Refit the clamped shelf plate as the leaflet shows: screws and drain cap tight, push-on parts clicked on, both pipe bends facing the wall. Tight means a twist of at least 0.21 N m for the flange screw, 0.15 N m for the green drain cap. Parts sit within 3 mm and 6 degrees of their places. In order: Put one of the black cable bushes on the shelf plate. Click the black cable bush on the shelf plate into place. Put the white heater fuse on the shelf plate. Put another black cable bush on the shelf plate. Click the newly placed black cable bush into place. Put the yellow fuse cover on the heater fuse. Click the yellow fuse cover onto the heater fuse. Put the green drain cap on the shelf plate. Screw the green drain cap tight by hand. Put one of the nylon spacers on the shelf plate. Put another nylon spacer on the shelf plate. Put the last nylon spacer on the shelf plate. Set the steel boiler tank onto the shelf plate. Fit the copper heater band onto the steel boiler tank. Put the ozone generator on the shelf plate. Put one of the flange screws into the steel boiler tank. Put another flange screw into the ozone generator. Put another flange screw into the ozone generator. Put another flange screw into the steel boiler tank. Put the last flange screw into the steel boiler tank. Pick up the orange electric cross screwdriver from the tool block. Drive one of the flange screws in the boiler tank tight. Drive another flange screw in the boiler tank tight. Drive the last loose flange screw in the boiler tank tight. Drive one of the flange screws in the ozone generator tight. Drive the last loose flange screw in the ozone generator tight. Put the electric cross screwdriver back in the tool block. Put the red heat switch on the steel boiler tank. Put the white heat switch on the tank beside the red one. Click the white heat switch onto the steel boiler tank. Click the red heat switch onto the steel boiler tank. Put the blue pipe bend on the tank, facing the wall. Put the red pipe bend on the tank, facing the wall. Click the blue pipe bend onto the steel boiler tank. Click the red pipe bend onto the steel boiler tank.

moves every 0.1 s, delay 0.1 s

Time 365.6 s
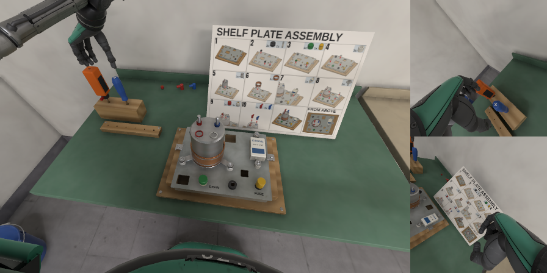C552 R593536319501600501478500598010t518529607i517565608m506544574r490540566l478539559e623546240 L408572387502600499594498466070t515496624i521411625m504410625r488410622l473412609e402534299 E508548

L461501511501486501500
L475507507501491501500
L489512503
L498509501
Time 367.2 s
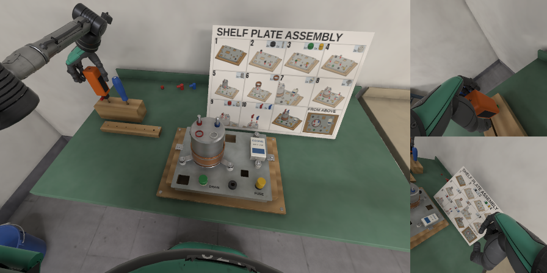C552 R593536319501600501478500598010t518529607i517565608m506544574r490540566l478539559e623546240 L391592393501600500599499487070t515496624i521411625m504410625r488410622l473412609e412541304 E508548

L500508500
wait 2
Lt500497500i500502500m500503500r500502500l499500500
Lt500495500i500505500m500505500r500504500l499502500
Lt500495500m500505500r500505500l500502500
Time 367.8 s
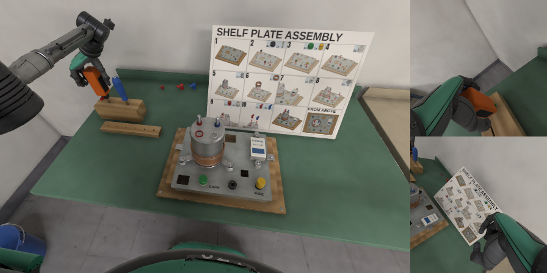C552 R593536319501600501478500598010t518529607i517565608m506544574r490540566l478539559e623546240 L391595393501600500599499486069t515495624i521411625m504411625r488410622l473413610e413542304 E508548

Lt500495500i500505500m500505500r500505500l500499499
Lt500495500i500505500m500505500r500505500l499497498
Lt500496500i500505500m500505500r500505500
Lt500496500i500505500m500505500r500505500l499492498
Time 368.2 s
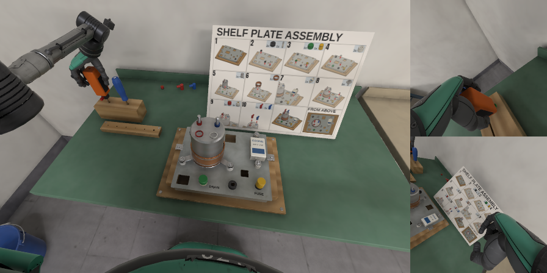C552 R593536319501600501478500598010t518529607i517565608m506544574r490540566l478539559e623546240 L391595393501600500599499486056t515489624i521418625m504418625r488416622l473418611e413542304 E508548

Lt500496500i500505500m500505500r500505500
Lt500496500i500505500m500505500r500505500
Lt500496500i500505500m500505500r500505500
Lt500496500i500505500m500505500r500505500
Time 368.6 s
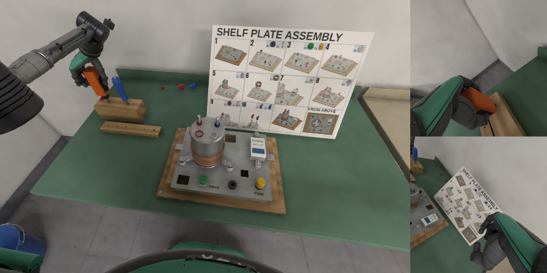C552 R593536319501600501478500598010t518529607i517565608m506544574r490540566l478539559e623546240 L391595393501600500599499486045t515484624i521424626m504424625r488423622l472410609e413542304 E508548

Lt500496500i500506500m500505500r500505500
Lt500501500i500506500m500501500r500505500
Lt500495499i500503499m500501499r500506500
Lt501484497i500506498m500503499
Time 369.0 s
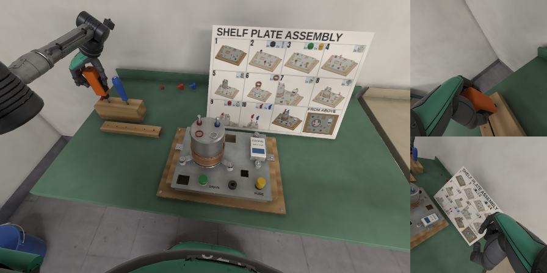C552 R593536319501600501478500598010t518529607i517565608m506544574r490540566l478539559e623546240 L391595393501600500599499486039t515483625i521429626m504428626r488429622l472410609e413542304 E508548

Lt502474494i499509497m500506498l500501500
Li499511497r500504499
Lt501476494i499514497m500508498l500501500
Li500514497r500505499l500502501
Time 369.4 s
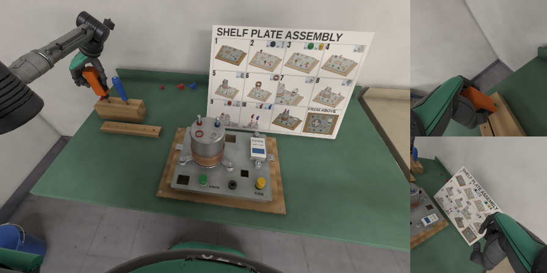C552 R593536319501600501478500598010t518529607i517565608m506544574r490540566l478539559e623546240 L391595393501600500599499486036t516480624i521428625m504428625r488432622l472411609e413542304 E508548

hold
hold
L500488499l500499500
L500475499e495487501
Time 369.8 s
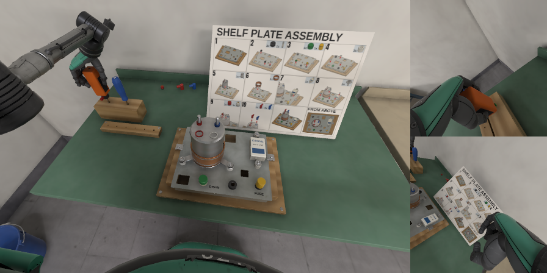C552 R593536319501600501478500598010t518529607i517565608m506544574r490540566l478539559e623546240 L391595393501600500599499486036t516480624i521429625m504429625r487434622l472413610e413542304 E508548

R500499499 L500462500
L501454499
L504452496
L507455494500501500500
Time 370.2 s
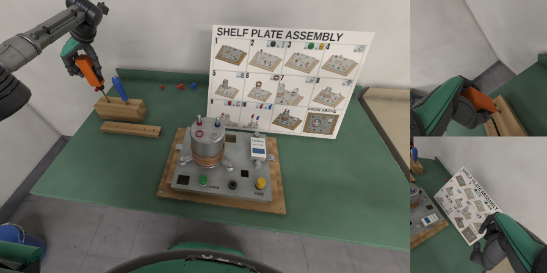C552 R593536319501600501478500598010t518529607i517565608m506544574r490540566l478539559e623546240 L391582393501600500599499486036t516481624i521429625m504429625r487434622l472412610e411536304 E508548

L510468491500506500500
L512480489500512500500
L515491486499517500500
L517495485499519500500t499476494e474500482
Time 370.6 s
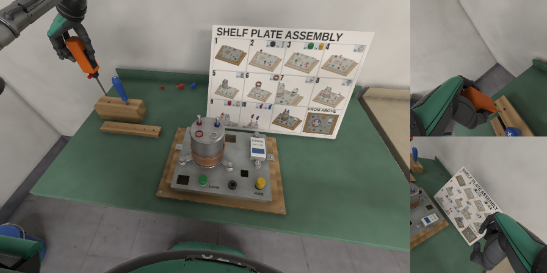C552 R593536319501600501478500598010t518529607i517565608m506544574r490540566l478539559e623546240 L395568390501600500597499478036t516481624i521429625m504429625r487434622l472412610e405533300 E508548

L519497483500519500500
L521498482500519500500
L522500482500519499500
L522501482500519499500
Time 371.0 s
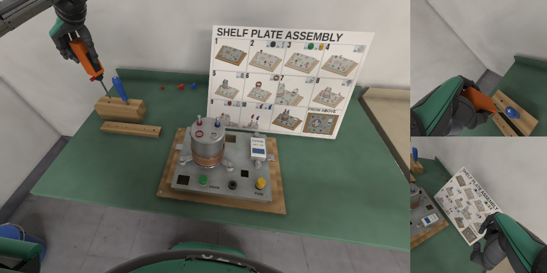C552 R593536319501600501478500598010t518529607i517565608m506544574r490540566l478539559e623546240 L403567383500600500588500452036t515481624i521429625m504429625r487433622l472412610e394533293 E508548

L521500482499519500500
L521500482499519500500
L522500481500519499500
L522500481500518499500
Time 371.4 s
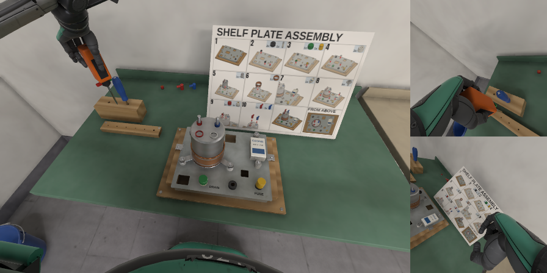C552 R593536319501600501478500598010t518529607i517565608m506544574r490540566l478539559e623546240 L412568376500600499571500429036t515481624i521429625m504429625r487433622l472412610e388534286 E508548

L521500481500518500500
L521500482500519500500
L521500482499519500500
L521500482499519500500
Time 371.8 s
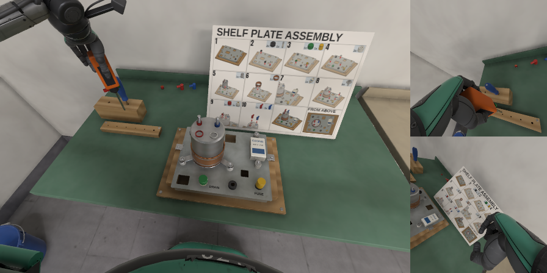C552 R593536319501600501478500598010t518529607i517565608m506544574r490540566l478539559e623546240 L421569368499600500549500413036t515481624i521429625m504429625r487433622l472412610e383535279 E508548

L521500482500519499500
L521500482500519499500
L522500482500518500500
L522500482500518500500
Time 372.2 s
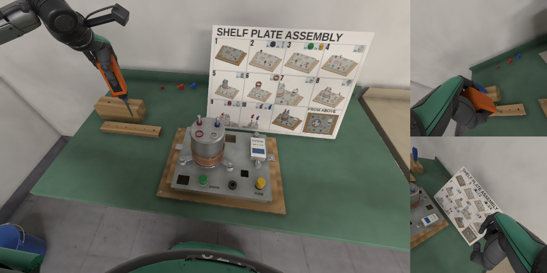C552 R593536319501600501478500598010t518529607i517565608m506544574r490540566l478539559e623546240 L430569361500600500523500403036t515481624i521429625m504429625r487433622l472412610e380534274 E508548

L522500482499519500500
L521499482499519500500
L521499482500519499500
L521500482500519499500
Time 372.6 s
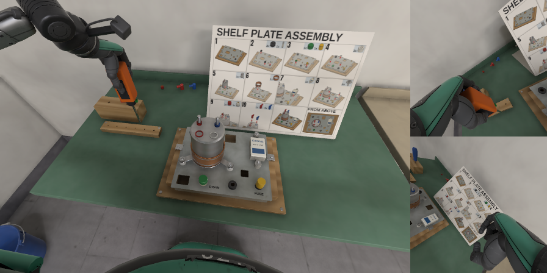C552 R593536319501600501478500598010t518529607i517565608m506544574r490540566l478539559e623546240 L440570353499600500495500400036t515481624i521429625m504429625r487433622l472412610e378534271 E508548

L521501482500519500500
L522501482500519500500
L521500482500518500500e499496498
L521499482500518500500
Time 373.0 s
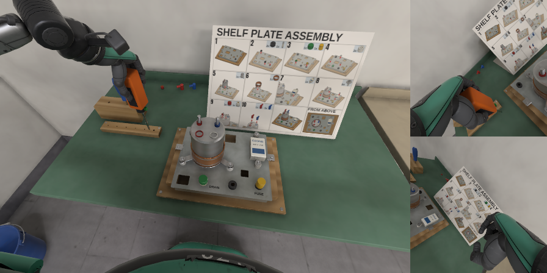C552 R593536319501600501478500598010t518529607i517565608m506544574r490540566l478539559e623546240 L449571346499600500468500405036t515481624i521429625m504429625r487433622l472412610e377534269 E508548

L521499482499519500500
L522501481499519499500
L522501482500519499500r501505498
L521500482500519500500
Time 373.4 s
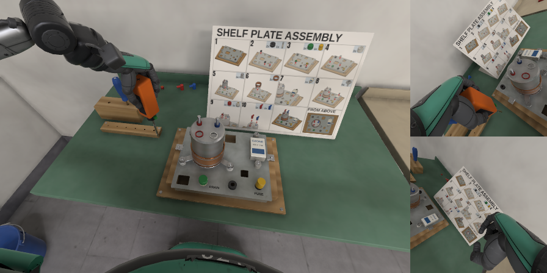C552 R593536319501600501478500598010t518529607i517565608m506544574r490540566l478539559e623546240 L458571339499600500443500418036t515481624i521429625m504429625r487433622l472412610e377534269 E508548

L521500482500519500500
L522500482500518500500
L522500482500518500500
L521500482499518500500
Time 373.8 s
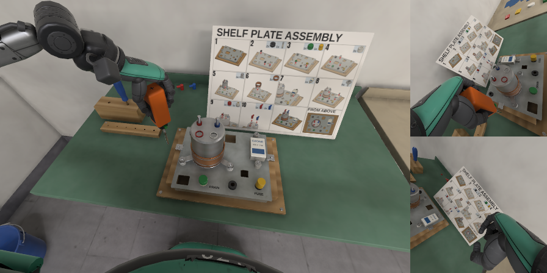C552 R593536319501600501478500598010t518529607i517565608m506544574r490540566l478539559e623546240 L467572331499600501423500437036t515481624i521429625m504429625r488434622l472412610e378535272 E508548

L519501484499517500500
L516501487500515500500
L510504491500509499500
L505507495500504499500
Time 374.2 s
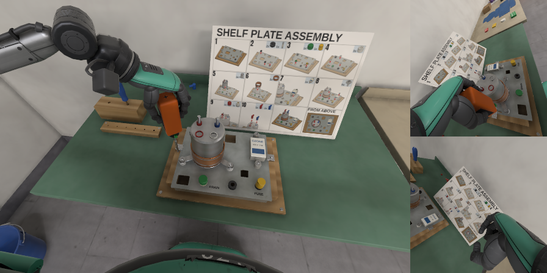C552 R593536319501600501478500598010t518529607i517565608m506544574r490540566l478539559e623546240 L476573325499600500409499458036t515481624i521429625m504429625r488434622l472412610e381536276 E508548

L502505498500502500500
L501501499
hold
hold
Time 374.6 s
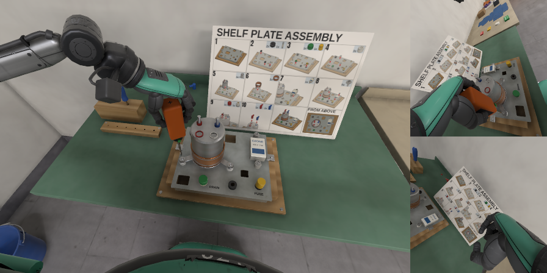C552 R593536319501600501478500598010t518529607i517565608m506544574r490540566l478539559e623546240 L477575324500600500408500462036t515481624i521429625m504429625r488434622l472412610e382537277 E508548

L500502499
L500506498
L499507498
L499506498
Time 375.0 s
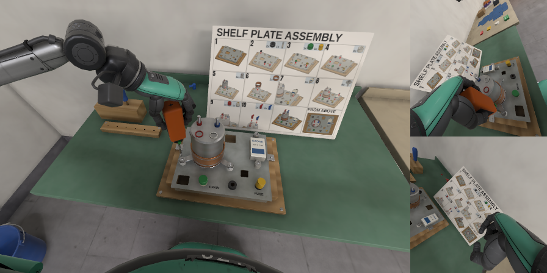C552 R593536319501600501478500598010t518529607i517565608m506544574r490540566l478539559e623546240 L477577323499600500408499462036t515481624i521429625m504429625r488434622l472412610e382538277 E508548

L500505499
L500504499
hold
hold
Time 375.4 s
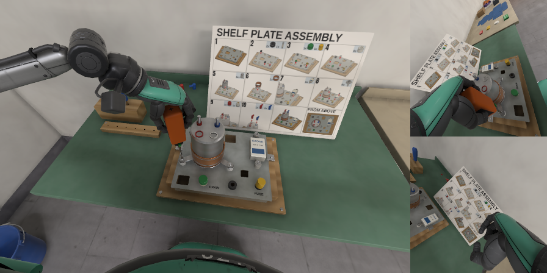C552 R593536319501600501478500598010t518529607i517565608m506544574r490540566l478539559e623546240 L477579323500600500408500462036t515481624i521429625m504429625r488434622l472412610e381538276 E508548

L500499500
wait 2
L500501500
L500504500
L500506499
Lr501503499
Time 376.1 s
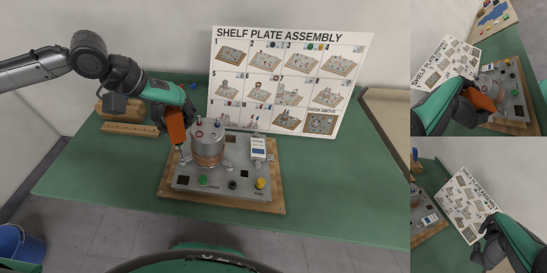C552 R593536319501600501478499598010t518529607i517565608m506544574r490540566l478539559e623546240 L477580323500600501408500462036t515481624i521429625m504429625r488434621l472412610e381538276 E508548

hold
hold
hold
hold
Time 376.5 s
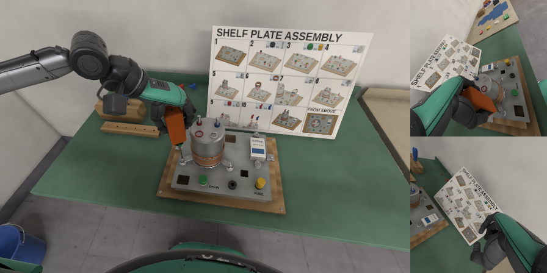C552 R593536319501600501478499598010t518529607i517565608m506544574r490540566l478539559e623546240 L477580323500600501408500461036t515481624i521429625m504429625r488433621l472412610e381538276 E508548

L499505500
hold
hold
L499505500
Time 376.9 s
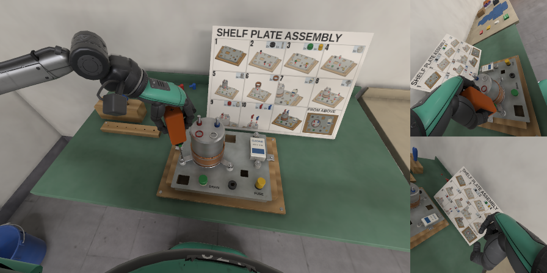C552 R593536319501600501478499598010t518529607i517565608m506544574r490540566l478539559e623546240 L477580323500600501408500461036t515481624i521429625m504429625r488433621l472412610e381539276 E508548

hold
L499505500
hold
L499505500
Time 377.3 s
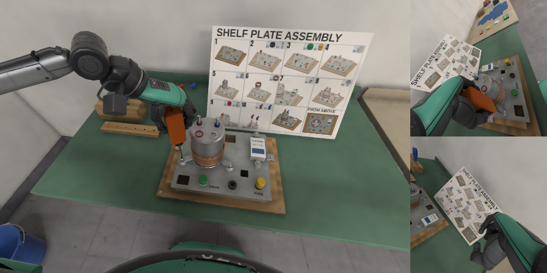C552 R593536319501600501478499598010t518529607i517565608m506544574r490540566l478539559e623546240 L477580323500600501408500461036t515481624i521429625m504429625r488433621l472412610e381539276 E508548

hold
hold
L499505500
hold
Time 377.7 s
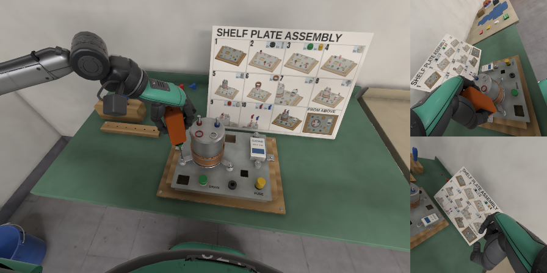C552 R593536319501600501478499598010t518529607i517565608m506544574r490540566l478539559e623546240 L477580323500600501408500461036t515481624i521429625m504429625r488433621l472412610e381539276 E508548

L499505500
hold
hold
L499505500
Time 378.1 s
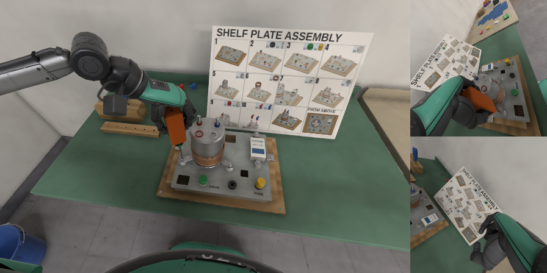C552 R593536319501600501478499598010t518529607i517565608m506544574r490540566l478539559e623546240 L477580323500600501408500461036t515481624i521429625m504429625r488433621l472412610e381539276 E508548

hold
L499505500
hold
hold
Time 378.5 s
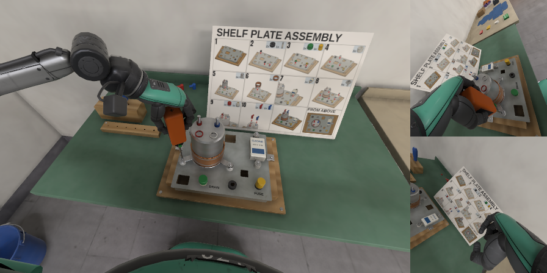C552 R593536319501600501478499598010t518529607i517565608m506544574r490540566l478539559e623546240 L477581323500600501408500461036t515481624i521429625m504429625r488433621l472412610e381539276 E508548

L499505500
hold
hold
L499506500
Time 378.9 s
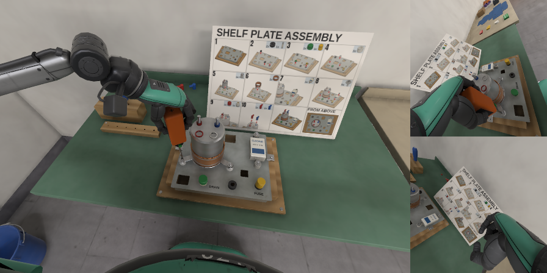C552 R593536319501600501478499598010t518529607i517565608m506544574r490540566l478539559e623546240 L477581323500600501408500461036t515481624i521429625m504429625r488433621l472412610e381539276 E508548

hold
L499505500
hold
hold
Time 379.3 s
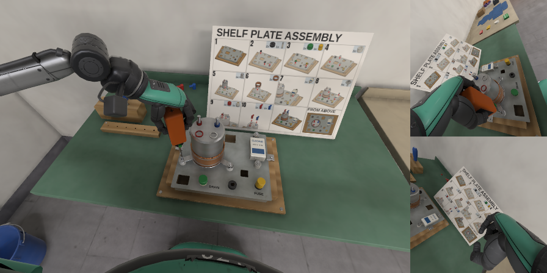C552 R593536319501600501478499598010t518529607i517565608m506544574r490540566l478539559e623546240 L477581323500600501408500461036t516481624i521429625m504429625r488433621l472412610e381539276 E508548

hold
L500505499
Lt496476494m501507498r500501500
hold
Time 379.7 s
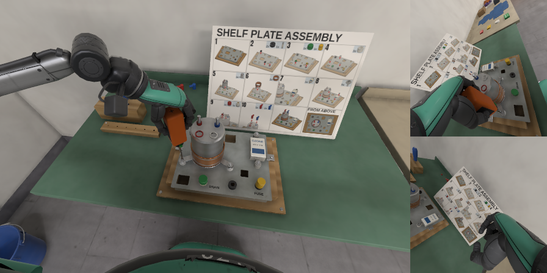C552 R593536319501600501478499598010t518529607i517565608m506544574r490540566l478539559e623546240 L477581323500600501408500461036t520481624i521429625m504430625r488436621l472412610e381539276 E508548

Lt492476494
L500505499
Lt487476494m500503499r500501500
Lt484476493
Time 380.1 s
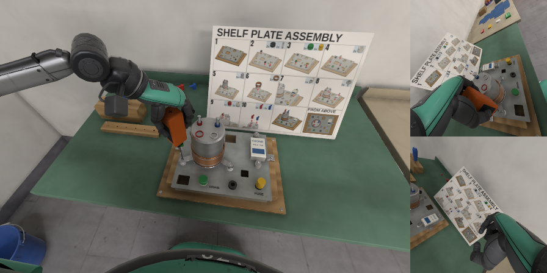C552 R593536319501600501478500598010t518529607i517565608m506544574r490540566l478539559e623546240 L477581324500600501409500460034t525480624i518428625m504433624r488436621l472412610e381539276 E508548

Lt482476493
L501506498
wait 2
L501504499499496500500
L502502499499488500500
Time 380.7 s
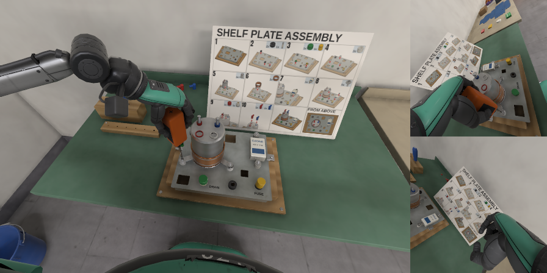C552 R593536319501600501478499598010t518529607i517565608m506544574r490540566l478539559e623546240 L477581324500600501409500459034t525480624i518428625m504432624r488437621l472412610e381539276 E508548

L502502500500485501500i503516497m501504499
L501502500500485501500
L501502500500484500500t487477493i502515497r500504499
L501502501500484500500
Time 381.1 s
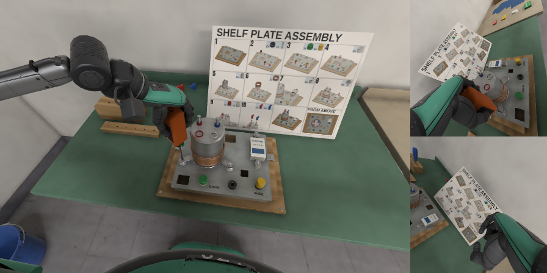C552 R593536319501600501478499598010t518529607i517565608m506544574r490540566l478539559e623546240 L477581323499600500420500440036t518480624i520428625m504430625r488434622l472412610e381539276 E508548

L500501501500484500500t490476493i501512497
L500501500500485501500
L500501500500490501500t497476494i500510498
L500500500
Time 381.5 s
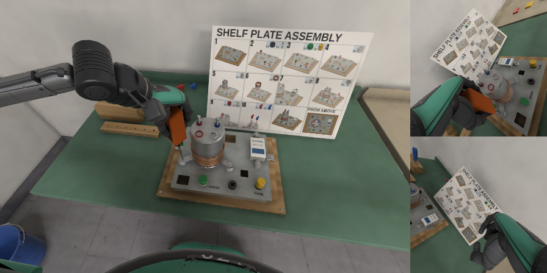C552 R593536319501600501478500598010t518529607i517565608m506544574r490540566l478539559e623546240 L477581324499600500437500422036t509482624i522431625m505429625r487432622l472412610e382539277 E508548

L499499499t502475495i500508498r501508497
L500496499
L500489500t504475495
L501479501500501500500t504475494i499508498r500506498
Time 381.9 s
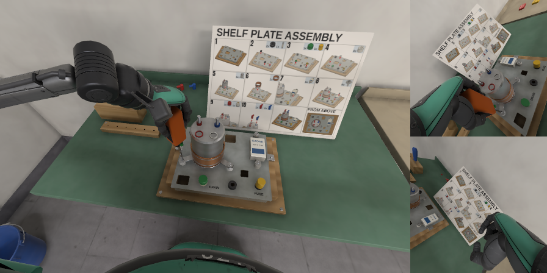C552 R593536319501600501478500598010t518529607i517565608m506544574r490540566l478539559e623546240 L477581323499600500439499420036t509482624i522431625m505429625r488432622l472412610e382539278 E508548

L503470503500504500500
L505464505500508500500
L507456508500511500500
L508449510499513500500t503475494i500510498e511487517
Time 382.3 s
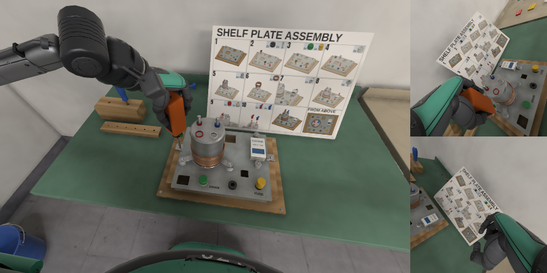C552 R593536319501600501478500598010t518529607i517565608m506544574r490540566l478539559e623546240 L478570325499600500435500424036t511481624i521430625m505429625r487432622l472412610e384537280 E508548

L509446510499514500500e514484519
L511447512500514500500
L517453518500514500500
L523464526500515500500t503475494i500511497
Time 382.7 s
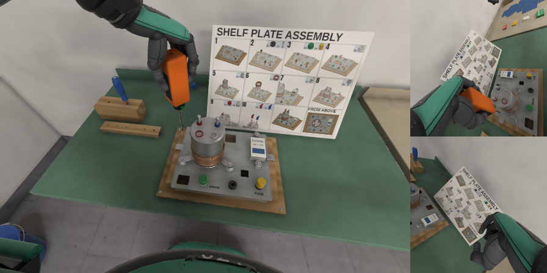C552 R593536319501600501478500598010t518529607i517565608m506544574r490540566l478539559e623546240 L482548329500600500421499439036t513481624i521430625m505429625r487432621l472412610e390531288 E508548

L530485533500516500500
L532506536500516500500
L526529530500515500500
L517544521500514500500
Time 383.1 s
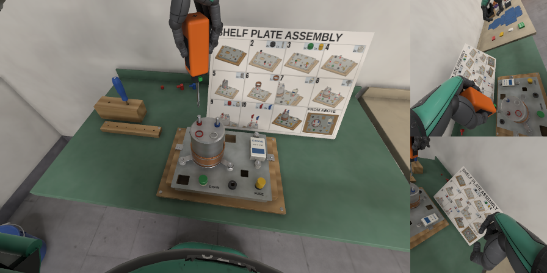C552 R593536319501600501478500598010t518529607i517565608m506544574r490540566l478539559e623546240 L494540342499600499409499459036t514481624i521429625m505429625r487433621l472412610e405529301 E508548

L510552513500514499500e507522503
L508553510501514499500e507522502
L507548509501512500500t503476494e507521501
L507541507500510500500e508518501
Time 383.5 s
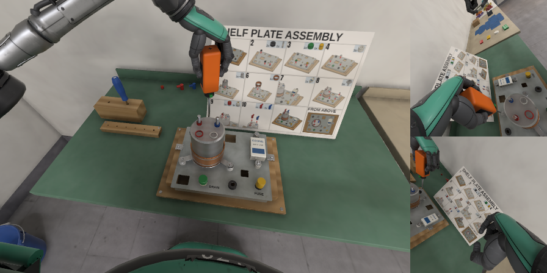C552 R593536319501600501478500598010t518529607i517565608m506544574r490540566l478539559e623546240 L499560349500600499402499479036t514481624i521429625m505429625r487433621l472412610e411538303 E508548

L505530505500506500500e505512500
L503520502500503500500
L500509500
hold
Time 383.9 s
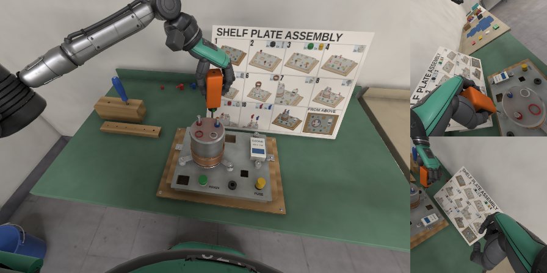C552 R593536319501600501478500598010t518529607i517565608m506544574r490540566l478539559e623546240 L502575352499600498401499489036t516481624i521429625m505429625r487433621l472412610e413544304 E508548

hold
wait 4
L500498499
hold
hold
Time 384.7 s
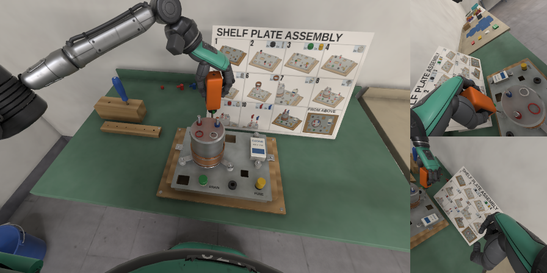C552 R593536319501600501478500598010t518529607i517565608m506544574r490540566l478539559e623546240 L502576352499600499401499489036t516481624i521429625m505429625r487433621l472412610e413545304 E508548

L500498500
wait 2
L499501500
L497504500
L497505500
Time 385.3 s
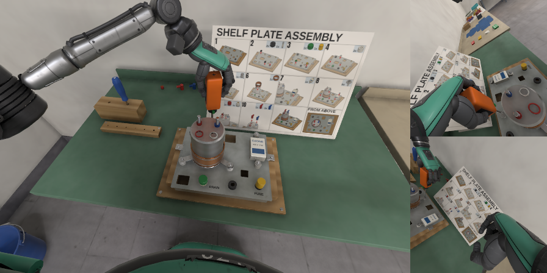C552 R593536319501600501478500598010t518529607i517565608m506544574r490540566l478539559e623546240 L501576352499600499401499489036t516481624i521429625m505429625r487433621l472412610e413545304 E508548

L498504500
L500504500
L500504500
Lr501505498
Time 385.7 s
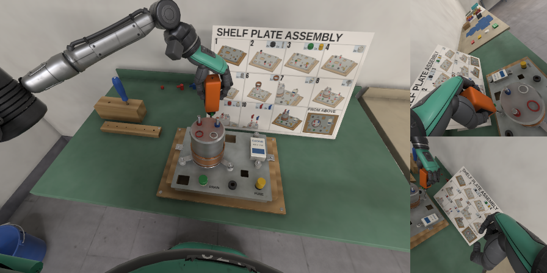C552 R593536319501600501478500598010t518529607i517565608m506544574r490540566l478539559e623546240 L501579352499600499401499489036t516481624i521429625m505429625r487433621l472412610e412546303 E508548

hold
L500498499
hold
L500499499
L500501500
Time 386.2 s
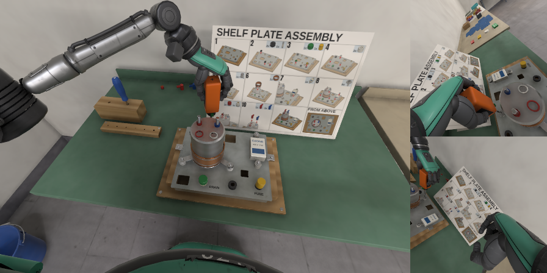C552 R593536319501600501478500598010t518529607i517565608m506544574r490540566l478539559e623546240 L501579352499600499401499489036t516481624i521429625m505429625r488434621l472412610e412546303 E508548

L500504500
L500506499
L500507499
L499507500500500500500
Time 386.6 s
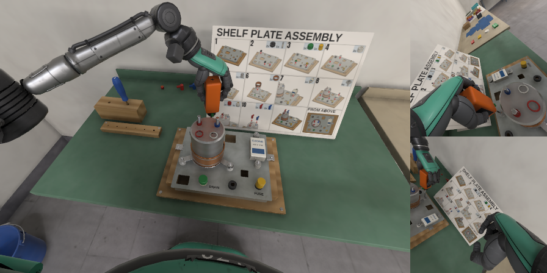C552 R593536319501600501478499598010t518529607i517565608m506544574r490540566l478539559e623546240 L501580352500600499401500489036t516481624i521429625m505430625r488434620l472412610e412546303 E508548

hold
Lt499476494i499512497m499506498r501503499
hold
hold
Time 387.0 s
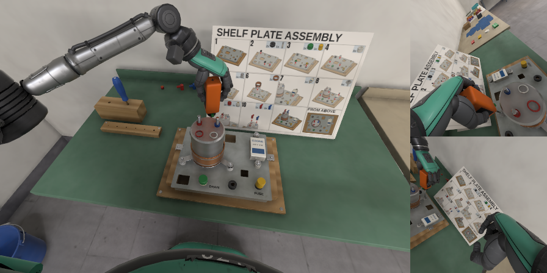C552 R593536319501600501478499598010t518529607i517565608m506544574r490540566l478539559e623546240 L501580352500600499401500489036t517481624i521429625m505430625r488434620l472412610e412547303 E508548

hold
hold
L500507500
hold
